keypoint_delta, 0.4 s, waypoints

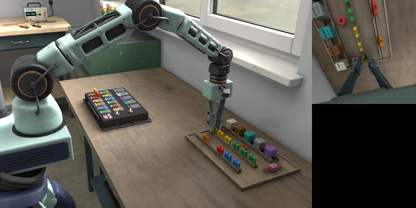R 230 592 1108, 1 100 -1, -91 0 -42, 21. Base. Camera 645, 0 41 91, 100 0 0

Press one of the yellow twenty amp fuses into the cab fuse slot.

R500501500481500491519500508
